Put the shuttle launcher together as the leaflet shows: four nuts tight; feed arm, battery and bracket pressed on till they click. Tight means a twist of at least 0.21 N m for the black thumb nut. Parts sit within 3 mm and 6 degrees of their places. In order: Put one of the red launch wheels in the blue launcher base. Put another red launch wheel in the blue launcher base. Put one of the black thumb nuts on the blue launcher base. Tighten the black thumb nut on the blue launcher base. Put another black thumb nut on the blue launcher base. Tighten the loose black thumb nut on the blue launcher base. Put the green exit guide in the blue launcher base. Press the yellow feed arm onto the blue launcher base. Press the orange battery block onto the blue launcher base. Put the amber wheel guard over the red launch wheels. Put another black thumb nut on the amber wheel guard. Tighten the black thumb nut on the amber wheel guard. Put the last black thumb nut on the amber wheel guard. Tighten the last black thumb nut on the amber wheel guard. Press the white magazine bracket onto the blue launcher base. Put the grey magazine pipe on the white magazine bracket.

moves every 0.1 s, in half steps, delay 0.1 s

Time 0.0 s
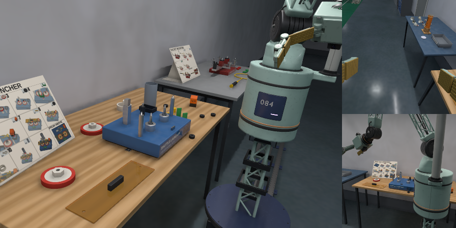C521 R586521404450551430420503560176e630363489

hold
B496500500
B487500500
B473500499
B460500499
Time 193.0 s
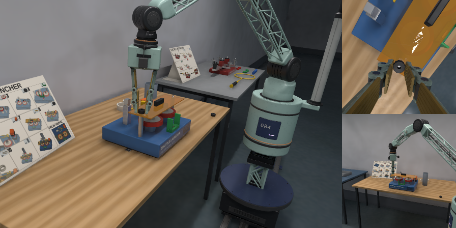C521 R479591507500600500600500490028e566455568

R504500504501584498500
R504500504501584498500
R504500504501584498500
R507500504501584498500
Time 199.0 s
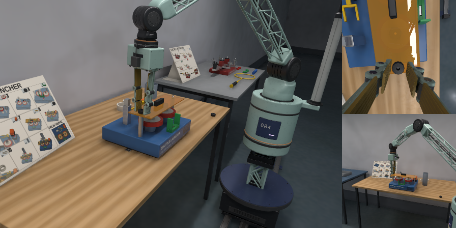C521 R479592507500600500583500444037e566455568

R500500500500416500500
R500500500500416500500
R500500500500418500500
R500500500500418500500
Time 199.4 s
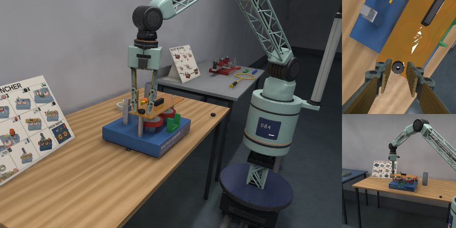C521 R479592507500600500600500502037e566455568

R500500500500416500500
R500500500500416500500
R500500500500416500500
R500500500500416500500
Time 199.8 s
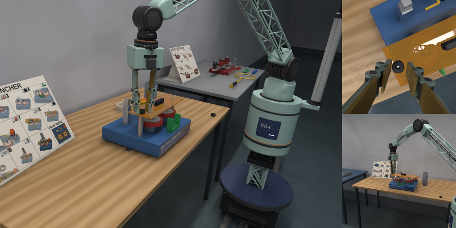C521 R479591507500600500581500559037e566455568

R500500500498416499500
R500500500498418499500
R500500500500418500500
R500500500499416502500
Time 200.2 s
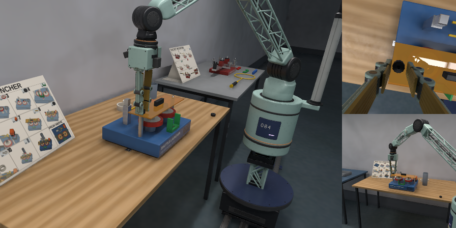C521 R479592507501600500539500592037e566455568

R500500500499416502500
R499500502500416500500
R500500500500426500500
R500500500500458500500
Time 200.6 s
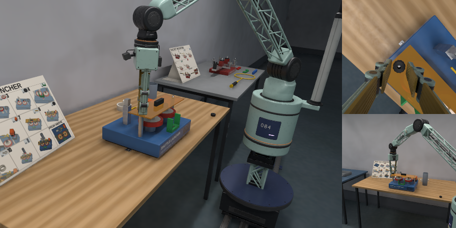C521 R479592507500600500472500596037e566455568

hold
R500502500500500500500
R500502500
hold
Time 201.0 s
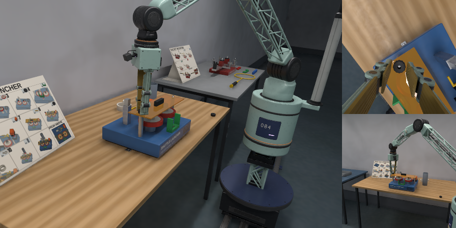C521 R479592507500600500460500592037e566455568

R500500500500502500463
R500500500500508500500
R500500500500520500500
R501500498500548500500
R500500500500572500500
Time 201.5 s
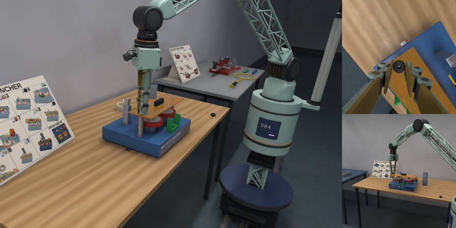C521 R479592507500600500467500594028e566455568

R500500500500582500500
R500500500500584500500
R500500500500584500500
R500500500500584500500
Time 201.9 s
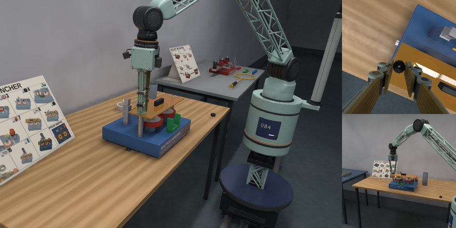C521 R479592507500600500522500597028e566455568

R499500502500584500500
R501500503500584500500
R501500503501584498500
R501500503501584498500
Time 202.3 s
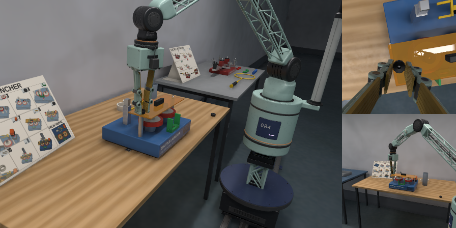C521 R479592507500600500575500567028e566455568

R503500504500584500500
R503500504500584500500
R503500504501584498500
R504500504501584498500
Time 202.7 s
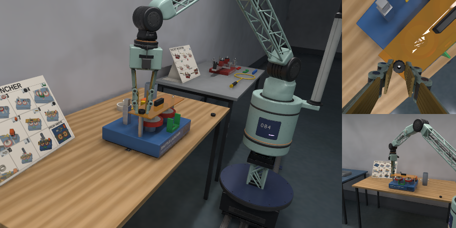C521 R479592507500600499599500511028e566455568

R504500504501584498500
R504500504501582498500
R504500504501584498500
R506500505502584496500
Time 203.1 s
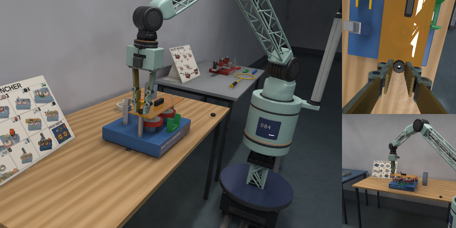C521 R479592507499600499588500452028e566455568

R507500504502584496500
R505500503502584496500
R505500503501582498500
R505500503501584498500
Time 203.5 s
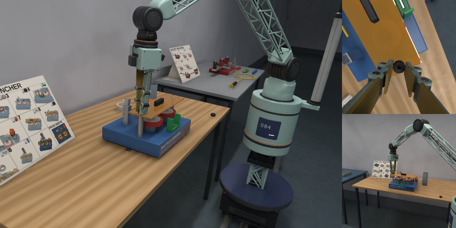C521 R478592507499600499543500410028e566455568

R506500501501584498500
R506500501500584496500
R506500501499584497500
R506500501499582497500
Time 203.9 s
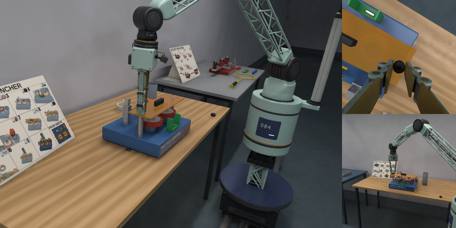C521 R478592507499600500483500401028e566455568

R507498499501582498500
R507498499499584497500
R507500499499582497500
R505500498499566497500
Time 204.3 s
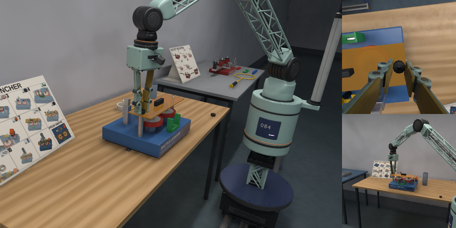C521 R479592507499600500435500424028e566455568

R505498498499544497500
R505498498499530497500
R505498498498526499500
R505498498498526499500
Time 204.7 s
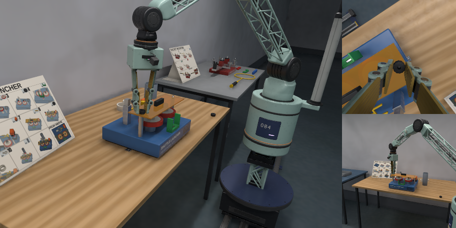C521 R479592507500600500408500460028e566455568

R505500498499528497500
R505498498501540498500
R505498498500562500500
R505498498498578499500
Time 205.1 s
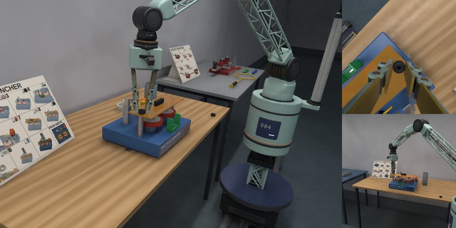C521 R479592508500600500402500482028e566455568

R504500497498582499500
R504500497498582499500
R504500497501584498500
R504500497499574497500
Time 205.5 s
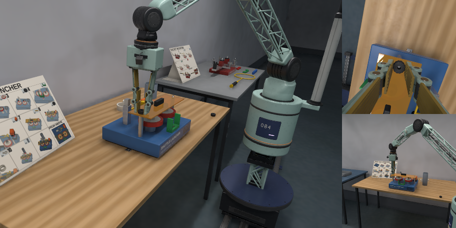C521 R479592507500600500408500540028e566455568

R504500497498542499500
R503500499498514499500
hold
hold
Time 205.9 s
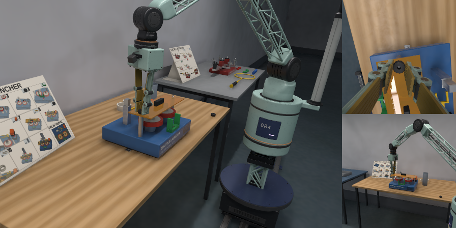C521 R479592507500600500428500569028e566455568

R503498499500492500510
R503498499500482500509
R503498499501458498500
R501500498501432498500
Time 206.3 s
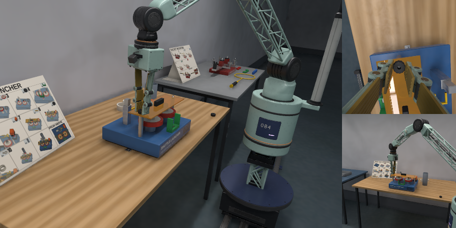C521 R479592507500600500424500565032e566455568

R499502497500420500500
R500500500498418499500
R500498500500418500500
R499500502500418500500
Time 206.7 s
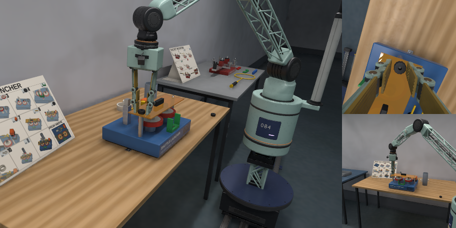C521 R479592507500600500403500525037e566455568

R500500500500418500500
R499500502500420500500
R501500498500420500500
R501500498500418500500
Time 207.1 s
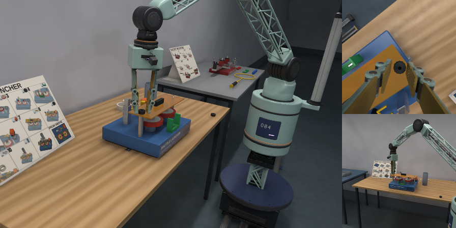C521 R479592507500600500406500465037e566455568

R500500500500418500500
R500500500500420500500
R500500500500420500500
R500500500500420500500
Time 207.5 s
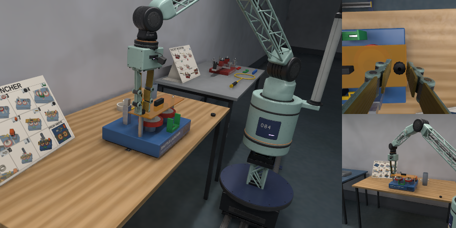C521 R479592507500600500448500415037e566455568

R500500500500420500500
R500500500500418500500
R500500500500418500500
R500500500500420500500
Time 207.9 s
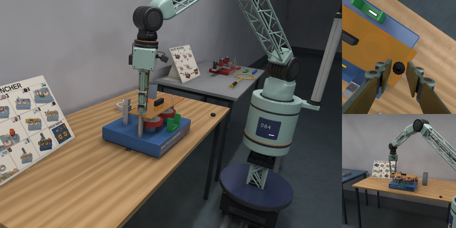C521 R479592507500600500497500400037e566455568

R500500500500420500500
R500500500500424500500
R500500500500452500500
R500502500500482500500
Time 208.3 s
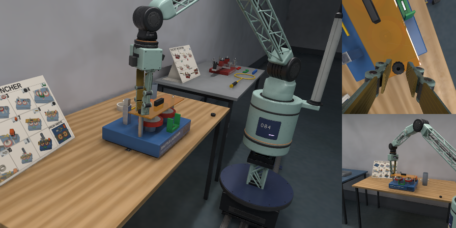C521 R479592507500600500559500419037e566455568

hold
hold
R500498500500508500463
R500498500500518500500
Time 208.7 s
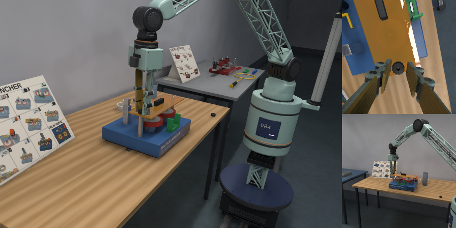C521 R479592507500600500566500425037e566455568

R500500500500542500500
R500502500500566500500
R501500498500578500500
R500500500500576500500
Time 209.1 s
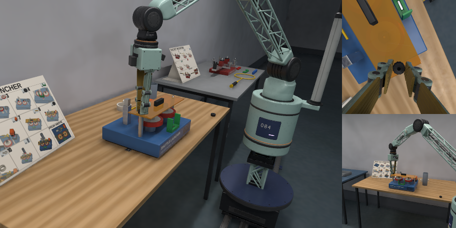C521 R479592507500600500541500409028e566455568

R500500500500558500500
R500500500500540500500
R500500500500496500500
hold
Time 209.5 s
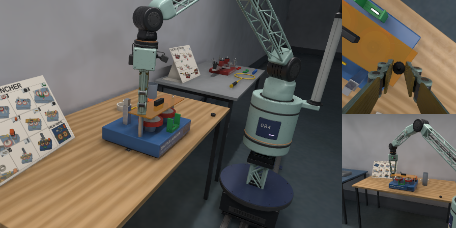C521 R479592507500600500499500400028e566455568

hold
hold
hold
R500500500500520500500
R500500500500542500500
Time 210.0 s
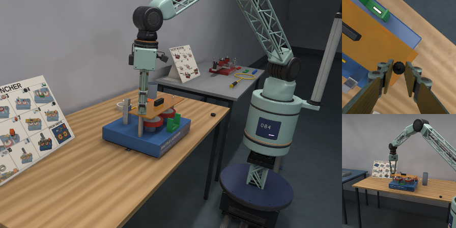C521 R479592507500600500507500400028e566455568

R500500500500552500500
R500500500500548500500
R500500500500530500500
R500500500500512500500
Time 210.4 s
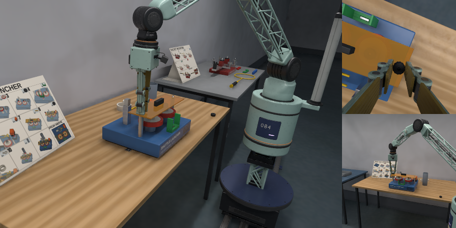C521 R479592507500600500474500403028e566455568

hold
hold
R499500502500530500500
R499500502500562500500
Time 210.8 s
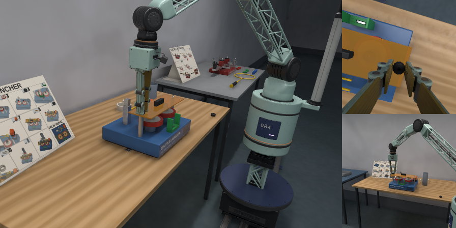C521 R479592507500600500469500405028e566455568

R499500502500576500500
R501500503500576500500
R501500503500576500500
R501500503500578500500
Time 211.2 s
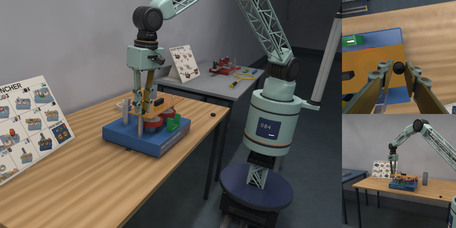C521 R479592507500600500433500426028e566455568

R501500503500578500500
R501500503500578500500
R503500504500576500500
R503500504500574500500
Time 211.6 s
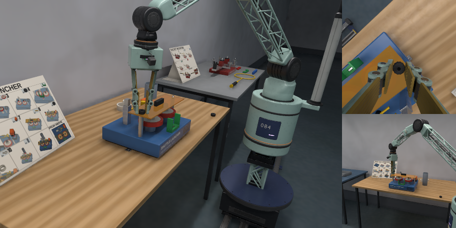C521 R479592507500600500402500479028e566455568

R504500502500558500500
R502500501501540498500
R502500501501528498500
R502500501501528498500
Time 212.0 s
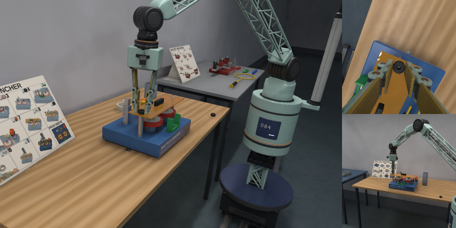C521 R479592507499600500402499520028e566455568

R500500500500498500500
hold
hold
hold
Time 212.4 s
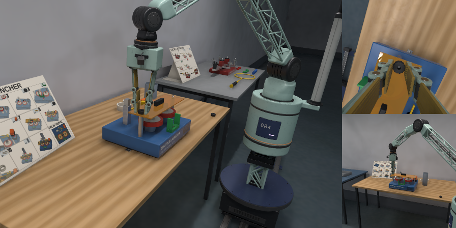C521 R479592507500600500403500524028e566455568

hold
R500500500500518500500
R500500500500540500500
R500500500500554500500
R500500500500552500500
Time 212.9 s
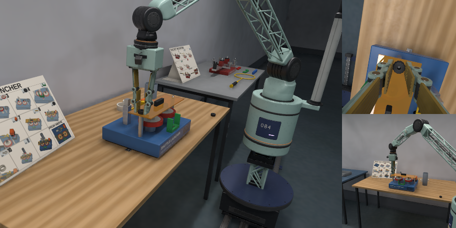C521 R479592507500600500408500540029e566455568

R500500500500534500500
hold
hold
hold
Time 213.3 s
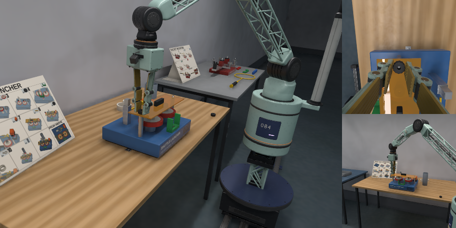C521 R479592507500600500418500557029e566456568

R500500500500502500516
hold
hold
hold
hold
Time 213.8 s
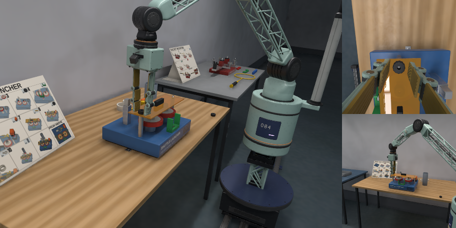C521 R479592507500600500418500557045e566456568

hold
R500492500
R500484500
R500468500
R500458500
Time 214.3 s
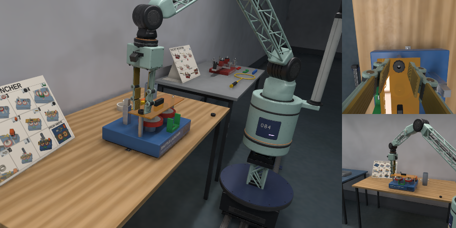C521 R479590507500600500418500558045e566455568

R500452500
R500454500
R502464501
R500476500
